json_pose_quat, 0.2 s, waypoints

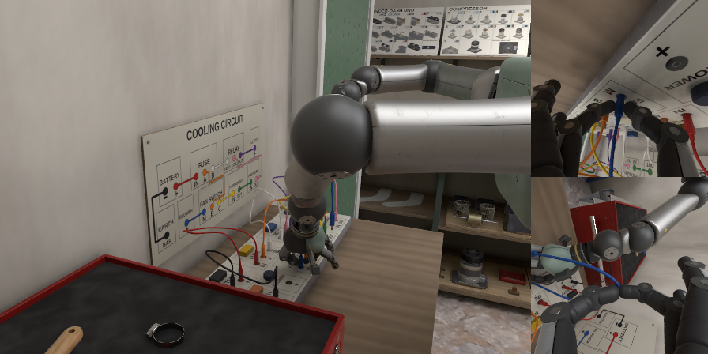R 485 -63 330, 12 91 -41, 6 40 91, 0, tips 0 -9 128, 23 78 145, 0 6 131, -23 78 145. L 516 -60 53, 14 -55 -82, 92 38 -10, 8, tips 0 14 144, 23 -78 145, 0 -12 147, -23 -77 146. Base. Camera 337 843 544, 27 -92 -29, -96 -29 1
{"right": {"position": [0.485, -0.063, 0.330], "rotation": [0.032, 0.057, 0.838, 0.542], "gripper": 0.000, "thumb": [0.000, -0.009, 0.128], "index": [0.023, 0.078, 0.145], "middle": [0.000, 0.006, 0.131], "ring": [-0.023, 0.078, 0.145]}, "left": {"position": [0.516, -0.060, 0.053], "rotation": [0.219, 0.518, 0.802, -0.201], "gripper": 0.008, "thumb": [0.000, 0.014, 0.144], "index": [0.023, -0.078, 0.145], "middle": [0.000, -0.012, 0.147], "ring": [-0.023, -0.077, 0.146]}, "base": [0.000, 0.000, 0.000]}

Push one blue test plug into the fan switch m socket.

{"right": {"position": [0.489, -0.064, 0.331], "thumb": [0.000, -0.002, 0.124], "index": [0.023, 0.077, 0.145], "middle": [0.000, -0.006, 0.123], "ring": [-0.023, 0.078, 0.144]}, "left": {"position": [0.505, -0.037, 0.063], "rotation": [0.220, 0.522, 0.799, -0.201], "middle": [0.000, -0.012, 0.146], "ring": [-0.023, -0.078, 0.145]}}
